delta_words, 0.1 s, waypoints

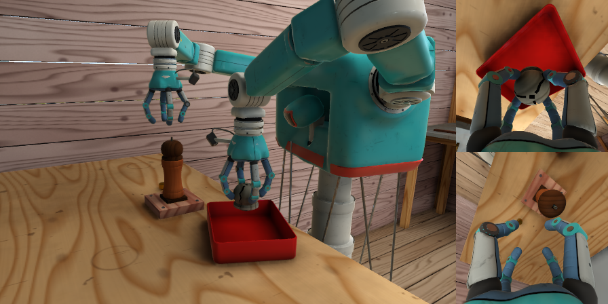R -163 123 880, 0 100 -1, -94 0 -35, 58, tips 0 -36 123, 35 0 123, 0 35 123, -35 0 123. L 42 247 658, 0 100 -1, -27 1 96, 50, tips 0 33 123, 33 0 123, 0 -31 123, -31 0 123. Camera 349, 0 24 97, 100 -1 0

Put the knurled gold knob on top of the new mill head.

R left 9 down 1 away 24 tipaway 1 ccw 9 close 9t500505500i496500500m500497500r502500500 L up 1 tipaway 0 close 14t500482493i475496491m500522491r522496492
